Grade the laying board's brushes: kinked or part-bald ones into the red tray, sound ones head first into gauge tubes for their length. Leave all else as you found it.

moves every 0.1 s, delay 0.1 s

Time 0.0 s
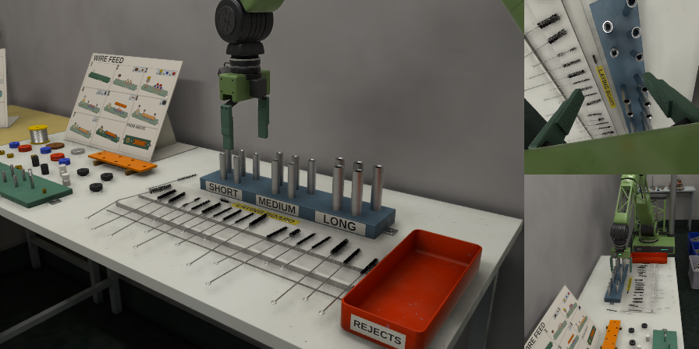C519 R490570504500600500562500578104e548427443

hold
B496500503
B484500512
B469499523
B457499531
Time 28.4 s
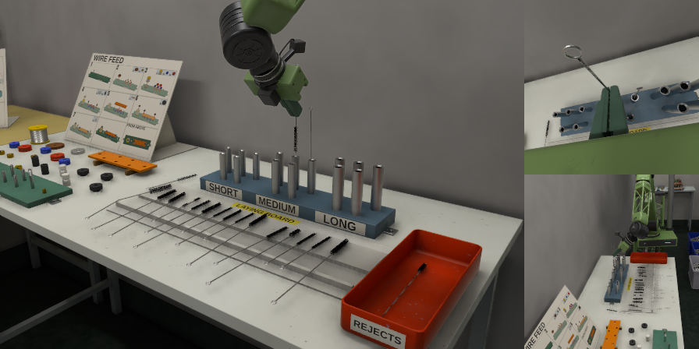C519 R519558507542571556580500440000e557435417

R500528500
R499531500
R500530500
R500524499
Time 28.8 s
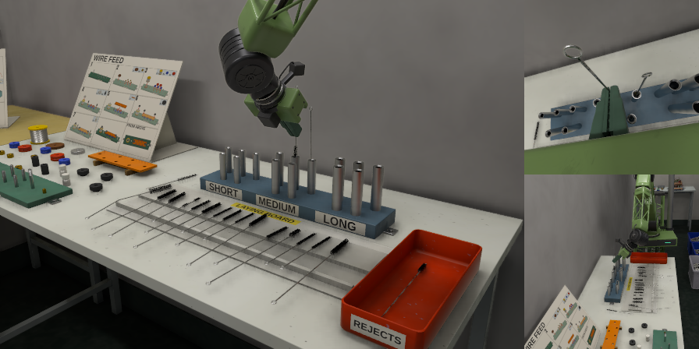C519 R518569507543571556580500440000e553440421

R500516500500500500510
R500507500500500500508
R500503500
hold
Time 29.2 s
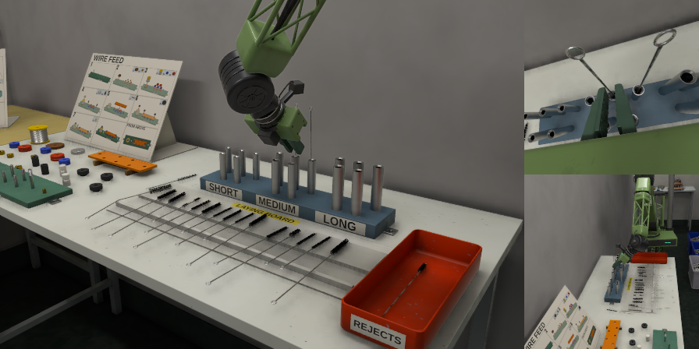C519 R518577507543571556580500440014e550445423

R500500500
hold
hold
hold
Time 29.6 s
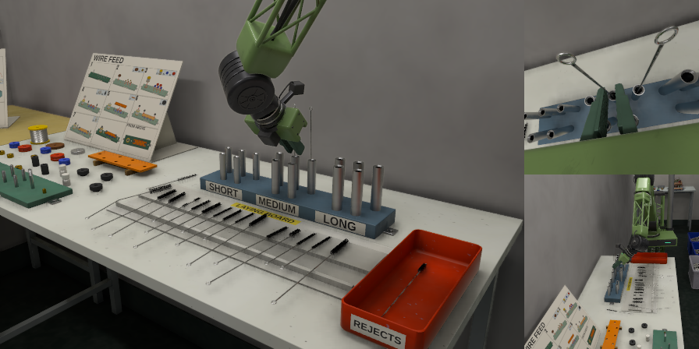C519 R518577507543571556580500440014e550445423

hold
R498499496
R495498491499498499500
R492496482497494495500
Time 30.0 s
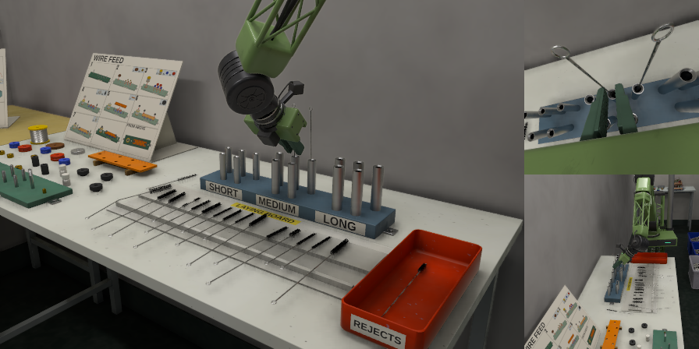C519 R518577506542571556580500440014e550444423

R491496474493488490500
R492498465488480484500
R494500461484473478500
R497502459482469474500
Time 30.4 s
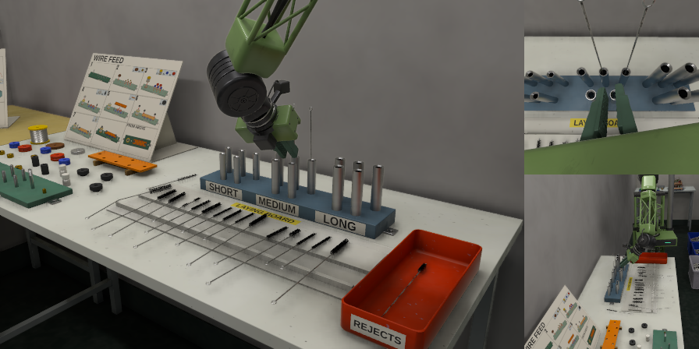C519 R514575493542571557590477462014e547442416

R500504460481467473500
R503507460481466473500
R504508461480466472500
R505509461480467472500
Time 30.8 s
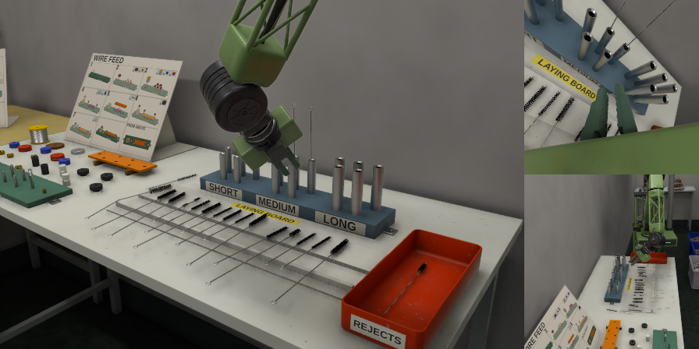C519 R514578475542570558577439519014e545439406

R506510462481467472500
R507511462480466472500
R508512461479465471500
R510513461480465471500
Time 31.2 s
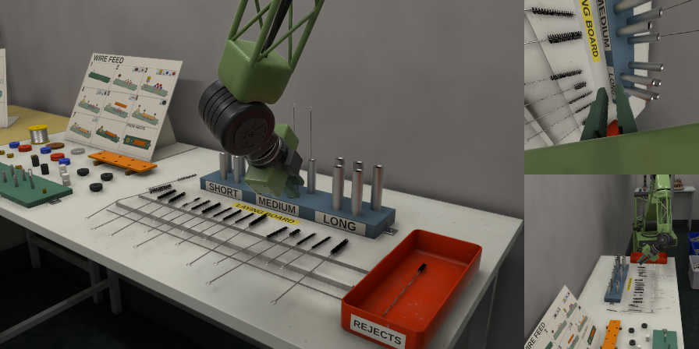C519 R516582459542570558524430568014e541437397

R509514461480465471500
R510515462479465471500
R511516463479465471500
R510516466481468473500
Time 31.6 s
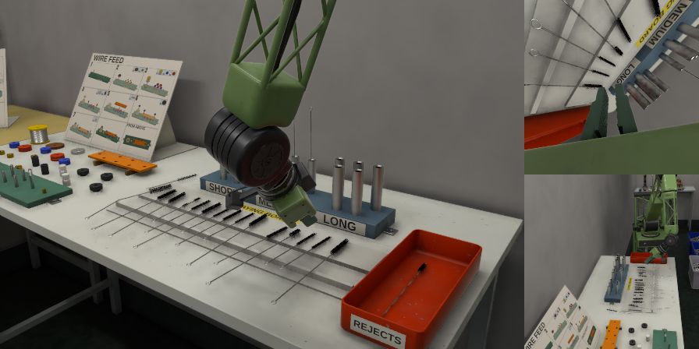C519 R520588442541571558457459580014e537437389

R509516471483472476500
R507513479487478482500
R504510488492486488500
R502506495496493494500
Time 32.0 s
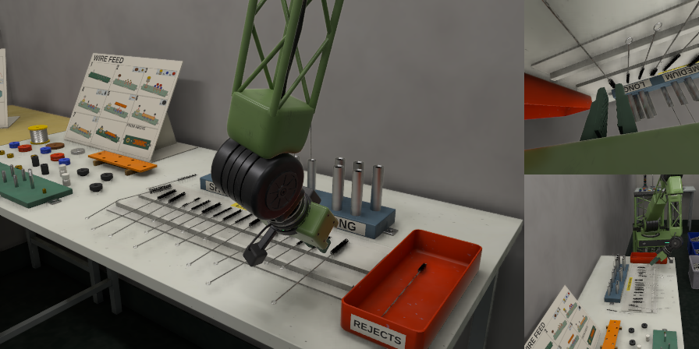C519 R524595430541571558421496561014e532440383

R500503499
hold
hold
R500506500
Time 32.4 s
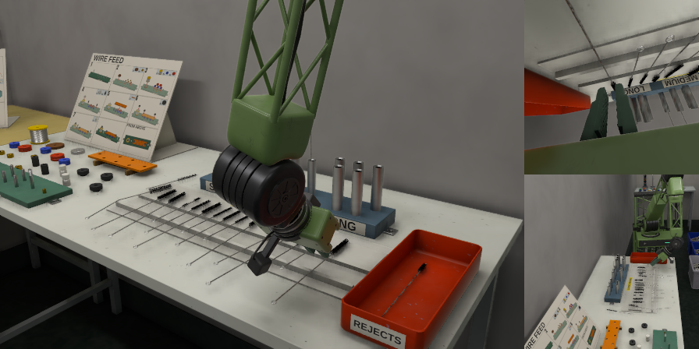C519 R524596429541571557419500558014e531441382

R500512500500501500500
R499516500
R500516500
R500511499
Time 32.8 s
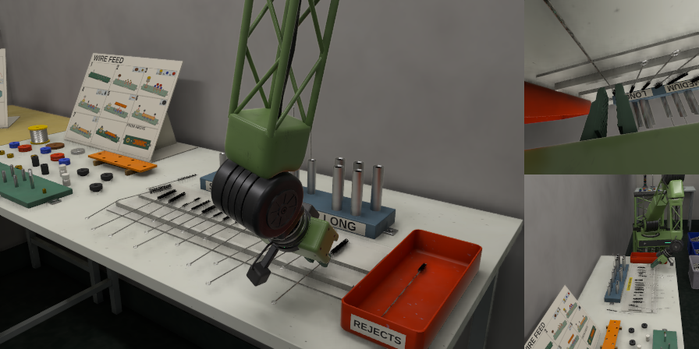C519 R524601430542571557419500559014e528444383

R500505500500500500486
R500501500
hold
hold
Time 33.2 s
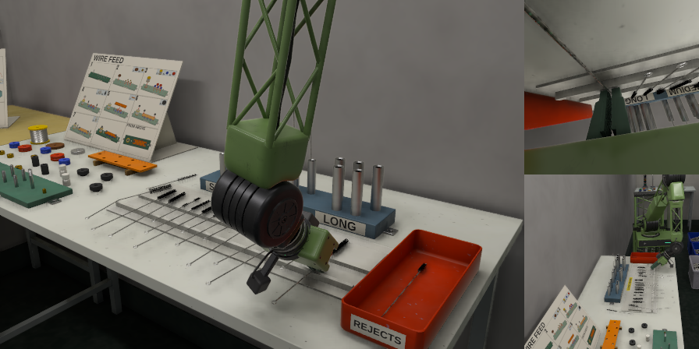C519 R524603429542571557419500559001e526447384

hold
hold
R500499500
R500495501
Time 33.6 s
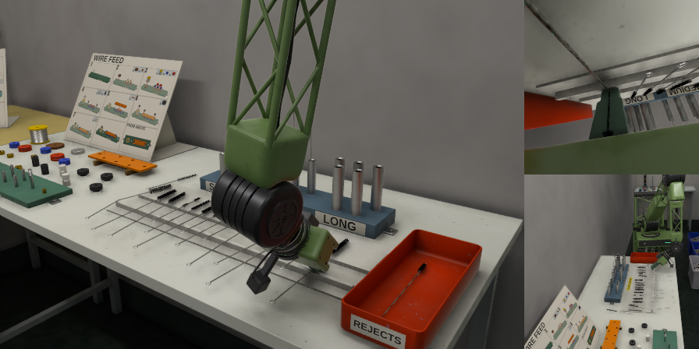C519 R524603429542571557419500559000e526447384

R501490502501501501500
R504482505503506505500
R506474509507512510500
R509468515512520516500
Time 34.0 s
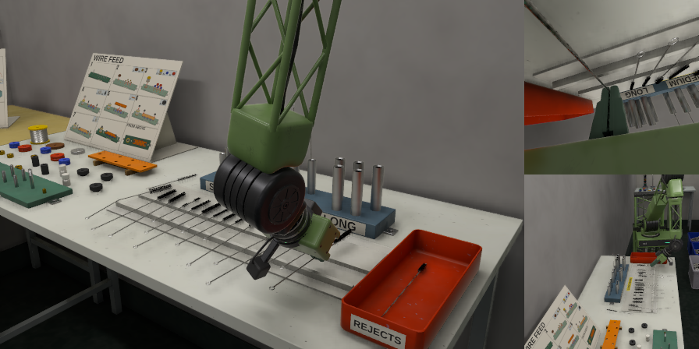C519 R525597431542571557423493564000e529443384

R511466518516527522500
R514466521518532526500
R515468522519533527500
R514470523519533527500
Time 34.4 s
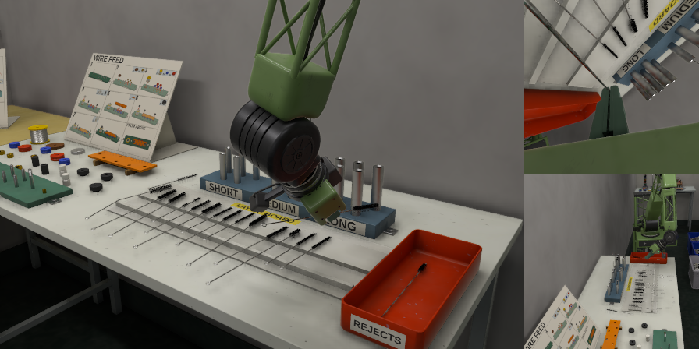C519 R530583439542571557464455582000e543432386

R514470523519534527500
R515470524520534527500
R516472524520534527500
R516473525520534527500
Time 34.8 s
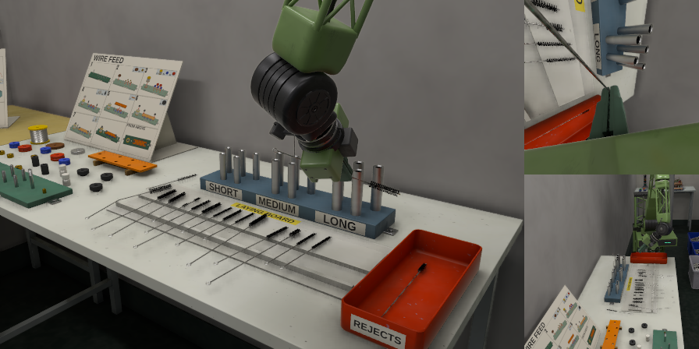C519 R537570449542571557528430566000e556423389

R517473526520534527500
R517474526520533528500
R518475526520533528500
R518476527519534527500
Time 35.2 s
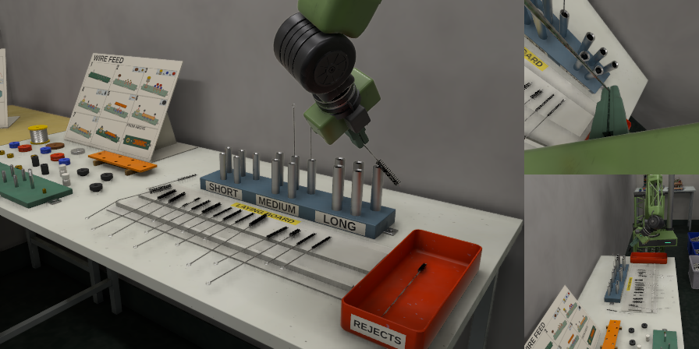C519 R545558460542571557579440516000e569417391

R518478528519534527500
R518481528519532526500
R518486527518529524500
R515491523514524519500
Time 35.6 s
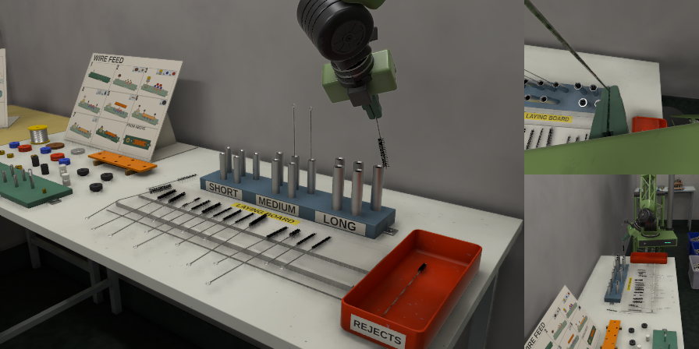C519 R553549472542571556589479460000e580412394

R510496515509516513500
R505500508506509507500
hold
hold
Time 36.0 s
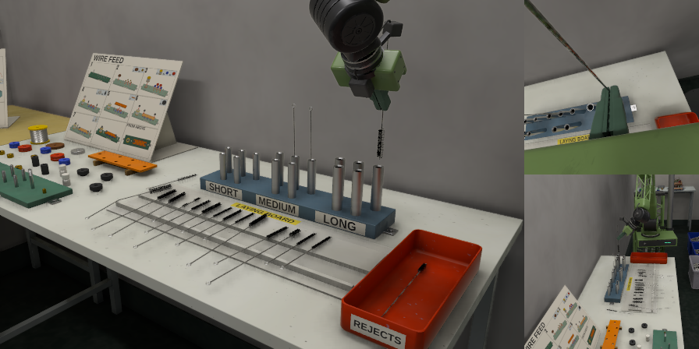C519 R557548478543571557580500440000e584411396

R500499500500500500500
hold
R500502500
R500505500
